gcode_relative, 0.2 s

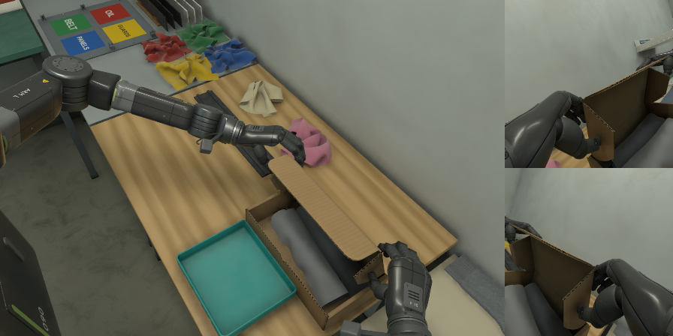R 590 -185 165, 30 62 -72, 70 37 61, 34, tips 15 22 124, 22 72 125, 4 71 125, -13 72 122, -28 73 110. L 593 101 165, 30 -62 -73, -69 38 -61, 34, tips 15 -22 124, 21 -73 125, 4 -71 126, -12 -72 122, -27 -74 109. Base. Camera 204 -342 841, 36 55 -76, 84 -54 0

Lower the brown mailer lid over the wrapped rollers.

T1 G91 G1 X-6.5 Y0.3 Z-5.6 A-0.1 B-1.4 C-0.1 S27.5
T1 M100 (thumb) -0.7 6.3 -0.1
T1 M100 (index) -1.0 -2.9 0.3
T1 M100 (middle) 0.0 -2.1 0.0
T1 M100 (ring) 0.0 -6.1 0.0
T1 M100 (little) 0.0 -5.2 0.0
T2 G91 G1 X-6.3 Y-0.1 Z-6.0 A-0.3 B-1.9 C0.0 S33.7
